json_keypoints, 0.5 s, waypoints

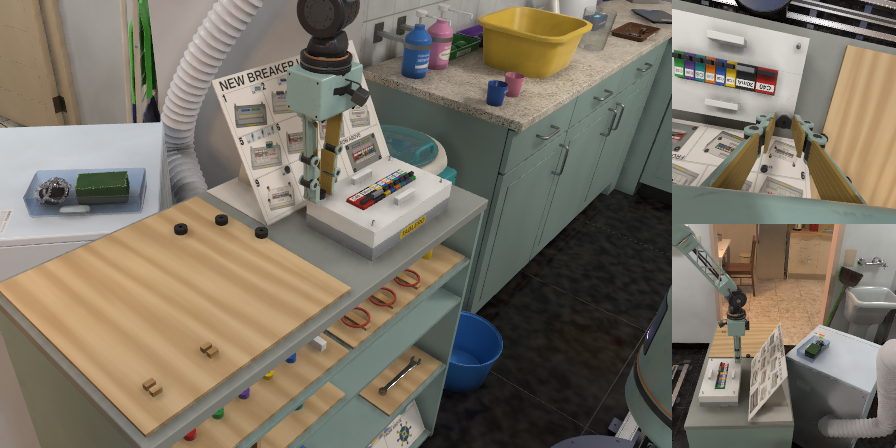R 747 274 930, 0 0 -100, -5 100 0, 33. Base. Camera 84 1038 1511, 52 -65 -55, -75 -65 6
{"arm": {"points": [747.3, 273.4, 1049.7, 748.8, 247.1, 929.7, 746.0, 300.4, 929.8]}, "base": [0.0, 0.0, 0.000]}

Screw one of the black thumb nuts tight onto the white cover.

{"arm": {"points": [747.5, 273.1, 1049.8, 749.5, 258.2, 929.8, 745.7, 288.9, 929.9]}, "base": [0.0, -0.2, 0.000]}
